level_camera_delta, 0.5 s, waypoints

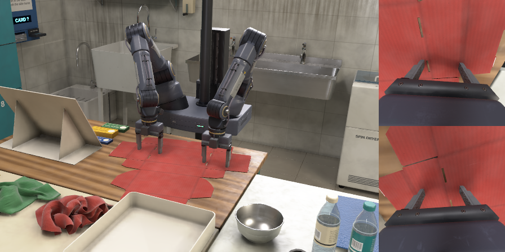R -158 736 1615, 0 100 0, 92 0 -39, 89. L 118 736 1499, 0 100 0, 92 0 -39, 87. Base. Camera 751, 1 36 93, 100 -2 0

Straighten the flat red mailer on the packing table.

R486487480500500498501 L494486473501500502501 B500500500
